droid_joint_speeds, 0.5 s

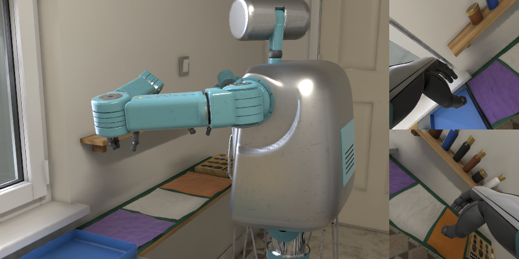R joints 34 61 -20 129 49 -88 43, 450 -314 287, 0 0 -100, 100 -1 0, 50, tips 15 15 124, 21 79 125, 4 79 126. L joints 90 33 -81 114 52 -90 78, 502 98 318, 0 0 -100, -100 0 0, 49, tips 15 -15 124, 21 -79 125, 4 -79 125. Torso joints 339. Base. Camera -358 1262 678, 46 -86 -21, -88 -47 -1

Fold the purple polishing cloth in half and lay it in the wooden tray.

[0.10, -0.52, -0.45, -0.29, -0.57, 0.04, 0.05, 0.48, 0.000, 0.000, 0.000, 0.000, 0.000, 0.000, 0.000, 0.000, 0.000, -0.28, 0.09, -0.12, -0.13, -0.31, 0.30, -0.06, 0.48, 0.000, 0.000, 0.000, 0.000, 0.000, 0.000, 0.000, 0.000, 0.000, 0.000, 0.000, 0.000, 0.000]
